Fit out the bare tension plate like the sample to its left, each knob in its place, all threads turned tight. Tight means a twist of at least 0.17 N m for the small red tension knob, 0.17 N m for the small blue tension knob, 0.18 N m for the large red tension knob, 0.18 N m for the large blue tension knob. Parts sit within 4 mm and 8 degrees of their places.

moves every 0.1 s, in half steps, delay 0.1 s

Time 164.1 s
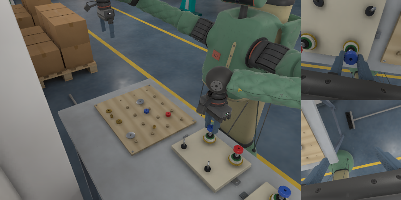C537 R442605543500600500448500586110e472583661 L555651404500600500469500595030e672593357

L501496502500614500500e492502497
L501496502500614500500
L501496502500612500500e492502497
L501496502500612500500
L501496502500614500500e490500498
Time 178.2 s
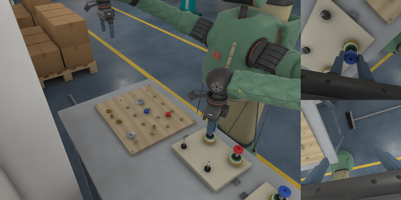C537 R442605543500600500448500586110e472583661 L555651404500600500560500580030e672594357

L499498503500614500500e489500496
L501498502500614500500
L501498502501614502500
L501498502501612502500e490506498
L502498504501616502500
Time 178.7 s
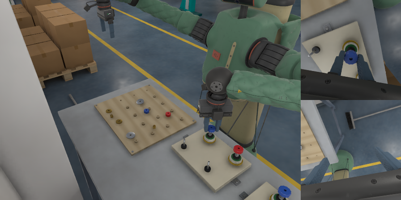C537 R442605543500600500448500586110e472583661 L555651404500600500598500480030e672596357

L502498504501616502500e493500499
L502498504500606500500
L502498504500588500500
L501498502500568500500
L501498502500538500500
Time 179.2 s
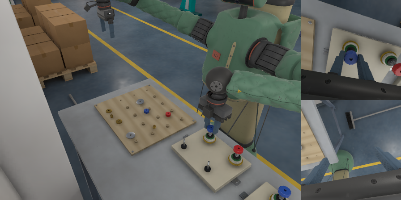C537 R442605543500600500448500586110e472583661 L555651404500600500551500414030e672598356

hold
hold
L501498502500504500510
L501498502500504500509
hold
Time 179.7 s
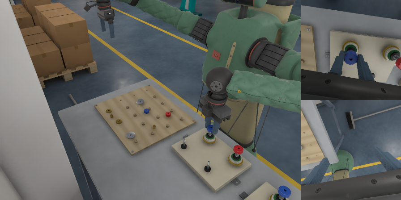C537 R442605543500600500448500586110e472583661 L555651404500600500546500411040e672598356

hold
hold
hold
L503482501
L499466503500496500508e491482500
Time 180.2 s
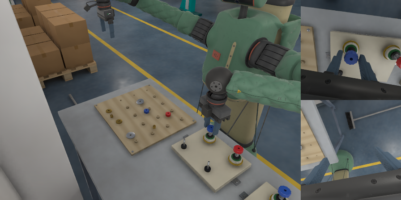C537 R442605543500600500448500586110e472583661 L555650404500600500545500411039e671598356

L487464504500484500500e479472499
L471472505500466500500
L459486507500438500500
L450496507500416500500e438468497
L444504508500406500500e432468498
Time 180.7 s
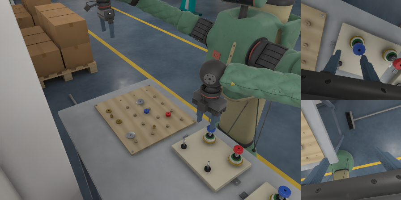C537 R442605543500600500448500586110e472583661 L546645405500600500578500437047e663590356

L440506510500404500500e428466500
L438508511498402501500e425468502
L438510511498404501500e426470503
L438512511499402503500e425472506
L438510511501402502500e424472509
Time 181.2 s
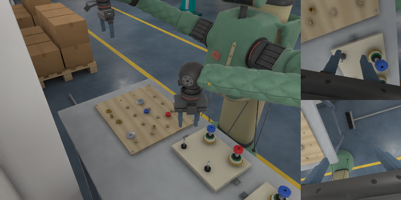C537 R442605543500600500448500585110e472583661 L530648408500600500598500520047e645582357

L437510509500402500500e422474510
L437512509500402500500e421476512
L437512509500402500500e422476514
L440510510500404500500e426476517
L438510511499402503500e425478520
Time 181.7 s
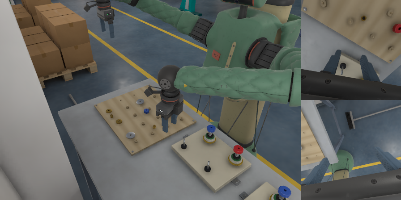C537 R442605543500600500448500586110e472583661 L513651410501600500547499588047e627575361

L437512509499400503500e423482520
L437510509500400500500e424480522
L439510508500404500500e423480525
L437512509500402500500e423480529
L439510508499402503500e426482530
